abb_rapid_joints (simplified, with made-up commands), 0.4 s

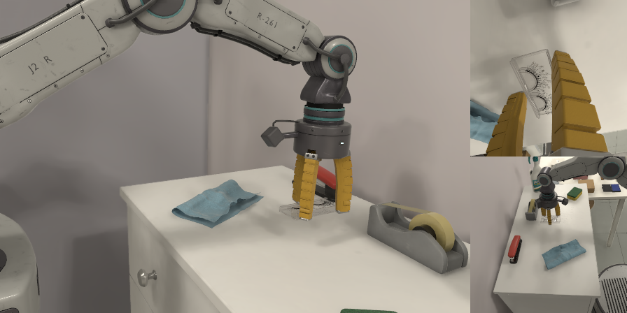R joints 18 51 62 67 -11, 574 -163 53, 0 0 -100, -11 -99 0, 64. Torso joints 533. Camera 83 -601 303, 57 78 -25, 81 -59 3
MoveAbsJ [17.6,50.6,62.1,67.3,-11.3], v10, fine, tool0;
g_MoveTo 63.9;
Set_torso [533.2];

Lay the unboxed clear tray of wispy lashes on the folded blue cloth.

MoveAbsJ [8.7,42.6,78.5,59.0,-13.6], v300, fine, tool0;
g_MoveTo 60.8;
